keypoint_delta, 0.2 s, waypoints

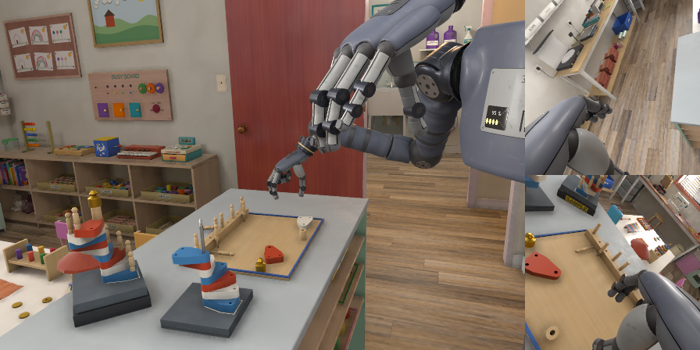R 59 397 1221, -1 100 0, -100 -1 -9, 62, tips 16 8 124, 24 86 125, 7 86 125, -10 40 66, -21 39 60. L 109 75 426, 0 100 0, 95 0 32, 96, tips 15 12 123, 21 -106 124, 4 -106 125, -13 -107 122, -28 -104 102. Base. Camera 541, -1 26 96, 100 5 0

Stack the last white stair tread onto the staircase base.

R523536534496499494505500512t500500500i500501500m500500500r500500500l501500499 L501499499
